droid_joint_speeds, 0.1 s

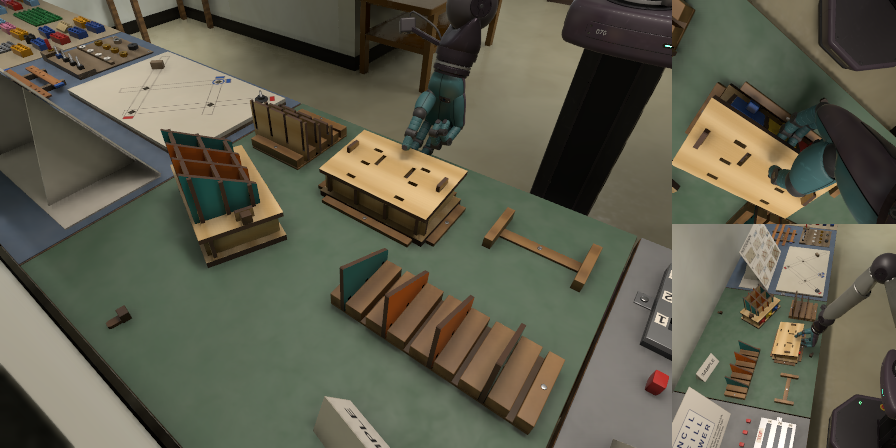R joints 37 44 12 110 17 8 133, 530 -195 860, 85 0 -52, -52 0 -85, 28, tips 15 27 124, 24 70 126, 6 70 125, -10 40 62, -22 39 56. Torso joints 712. Base. Camera 1086 105 1277, -55 -47 -69, -63 77 -2

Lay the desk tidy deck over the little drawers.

[0.07, 0.00, 0.05, 0.08, 0.01, -0.07, -0.06, 0.71, 0.000, 0.000, 0.000, 0.000, -0.011, 0.000, 0.000, 0.000, 0.000, 0.000, 0.000, 0.000, 0.000, 0.000, 0.000, 0.000, 0.000, 0.000, 0.00]
